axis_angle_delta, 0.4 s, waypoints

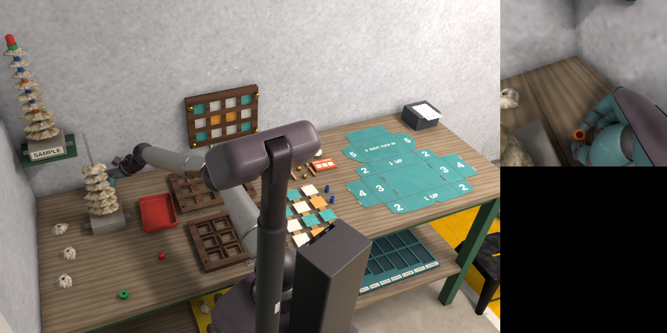R 796 152 24, -20 55 -81, 94 34 0, 2, tips 15 35 123, 16 61 124, 7 44 71, -10 40 63, -21 39 57. Base. Camera -425 540 1152, 57 -52 -64, -67 -74 1

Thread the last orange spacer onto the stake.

position: 0.0 0.0 0.0; gripper: 0.0; thumb: 0.1 1.1 -0.3; index: 0.2 -1.0 -0.3; middle: 0.0 0.0 -0.7; ring: 0.0 0.0 -0.5; little: 0.0 0.1 -0.5
